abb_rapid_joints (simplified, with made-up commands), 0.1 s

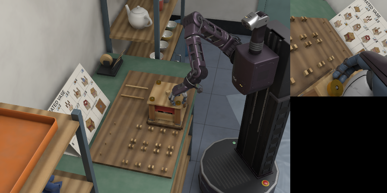R joints 134 9 -127 114 86 -66 118, 468 2 189, 0 -1 -100, 95 -32 0, 33, tips 12 16 104, 21 62 105, 5 62 105, -8 34 51, -18 33 46. Torso joints 615. Base. Camera 1088 1230 1468, -25 -70 -67, -93 37 -4
MoveAbsJ [134.2,8.9,-126.8,114.4,85.9,-65.6,117.8], v10, fine, tool0;
g_MoveTo 33.3;
Set_thumb [12.1,16.2,104.4];
Set_index [20.5,62.3,105.4];
Set_middle [4.9,62.1,105.0];
Set_ring [-7.9,34.0,50.8];
Set_little [-18.1,33.4,46.4];
Set_torso [614.8];
Set_base [0.0,0.0,0.0];

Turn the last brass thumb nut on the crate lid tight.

MoveAbsJ [131.9,19.8,-125.5,119.6,75.1,-53.4,95.4], v500, fine, tool0;
g_MoveTo 33.6;
Set_thumb [12.6,15.2,104.4];
Set_index [19.5,62.3,105.4];
Set_middle [4.9,63.0,105.0];
Set_ring [-7.9,33.5,54.7];
Set_little [-18.0,33.8,46.9];
Set_base [0.1,0.1,0.0];
